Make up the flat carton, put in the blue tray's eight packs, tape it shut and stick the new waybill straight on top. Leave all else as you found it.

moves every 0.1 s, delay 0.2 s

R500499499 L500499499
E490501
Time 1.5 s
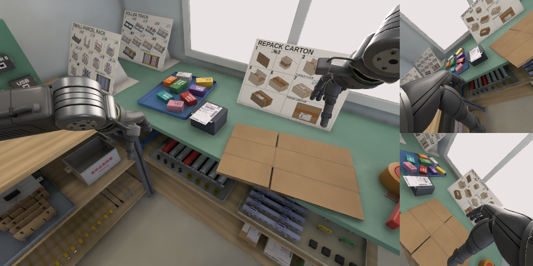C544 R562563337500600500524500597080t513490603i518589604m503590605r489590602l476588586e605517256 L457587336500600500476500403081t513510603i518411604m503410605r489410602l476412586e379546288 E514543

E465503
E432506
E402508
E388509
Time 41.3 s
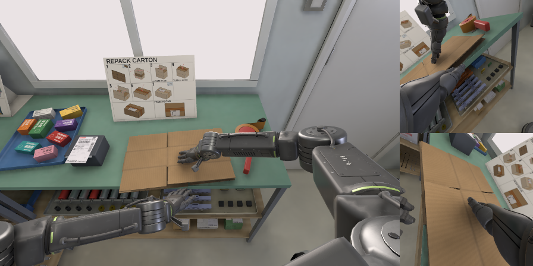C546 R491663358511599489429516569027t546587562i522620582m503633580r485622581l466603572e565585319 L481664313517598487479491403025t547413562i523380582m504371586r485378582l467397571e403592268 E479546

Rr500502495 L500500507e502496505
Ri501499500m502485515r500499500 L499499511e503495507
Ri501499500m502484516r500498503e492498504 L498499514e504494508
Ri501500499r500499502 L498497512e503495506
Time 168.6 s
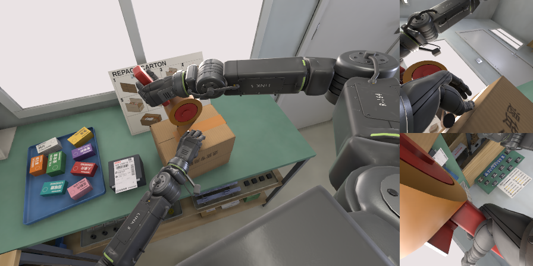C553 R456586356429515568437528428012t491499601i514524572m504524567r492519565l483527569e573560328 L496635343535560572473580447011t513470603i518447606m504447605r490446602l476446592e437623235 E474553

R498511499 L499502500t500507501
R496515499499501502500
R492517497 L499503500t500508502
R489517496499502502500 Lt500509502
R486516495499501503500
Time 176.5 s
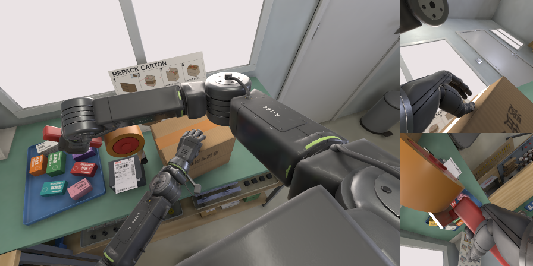C553 R410605333443537574476578442002t485510600i514525573m505524567r493518564l485522566e511570327 L497634343535560572473580447013t513473604i518447606m504447605r490446602l476446592e437623235 E474553

R522443510495500509500t496506498e530481514
R529444514495500510500t495507497e536484514
R531447515495500510500t495508497e537487512
R524461511496500507500e528491508
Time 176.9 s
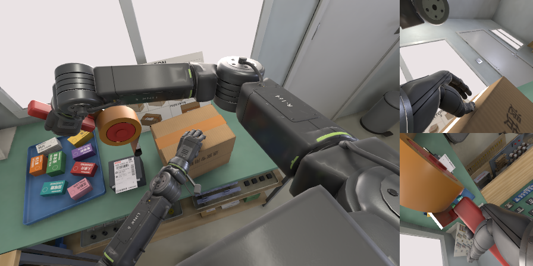C553 R414587334440535572469573439002t484510600i514525573m505524567r493519564l485522566e516564331 L497634343535560572473580447013t513473604i518447606m504447605r490446602l476446592e437623235 E474553

R514477506t495505497l508499493e518493505
hold
hold
R500499500t496506497
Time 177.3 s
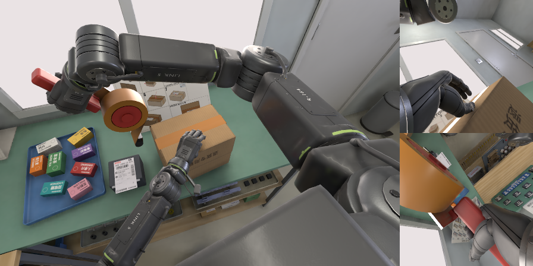C553 R421574338436532570462566435000t482512598i514524573m505524567r492519564l485522566e526561334 L496634343535560572473580447013t512473604i518447606m504447605r490446602l476446592e437623235 E474553

Rt495507497 Lt498524502
Rt495508497 L499501501499501500500
Rt495507497 L498494502499503500500
R501500500t496508497 L497485502498504500500
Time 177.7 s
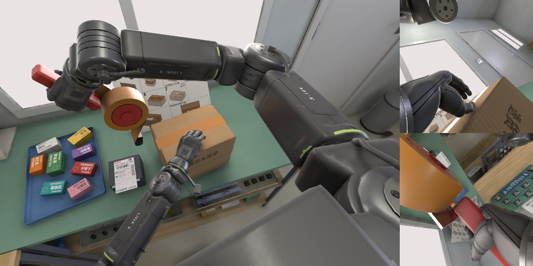C553 R422573338436532570461566435000t480513597i514524573m505524567r493519563l485522566e527560334 L496634343535560572473580447013t513473604i518447606m504447605r490446602l476446592e437623235 E474553

R501500500499500500500t497509498 L496477499t497521501
R503502502497499504500 L497472490498502500500t497515500
R507505504494497509500 L499470478t498505500
R514510508489495516500 L500473463t501487499
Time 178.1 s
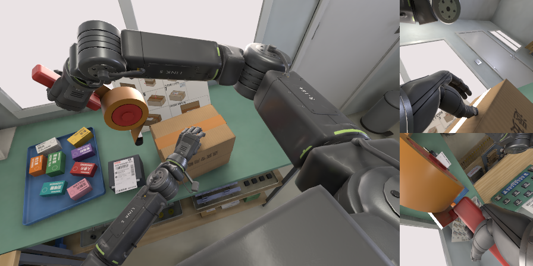C553 R422573338436532570461565435000t479514596i514524573m505524567r493519563l485522566e527560334 L496630343537561570472579446028t512488607i518447606m504447605r490446602l476446592e429620239 E474553

R521516513484494523500 L500479450t502481499e468495481
R526522517478495529500 L493487443498499501500t502483498e468497471
R529526520473496533500 L482494442496498501500t501490498
R530529520469501534500 L466500448493496502500
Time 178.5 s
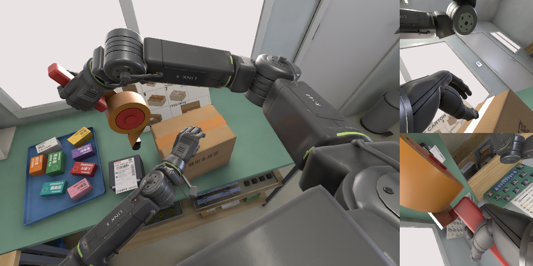C553 R425576340429529564455552427000t479513597i514524573m505524567r493519563l485522566e536567333 L496622334538562569471579446024t511484606i518447606m504447605r490446602l476446592e419617239 E474553

R529530518466507533500 L451505455491494502500
R526528513466513528500 L443508465490493503500
R522525507469516521500e525535474 L442509473490493503500
R517521502472518515500t495509497e522508489 L445509479491493503500
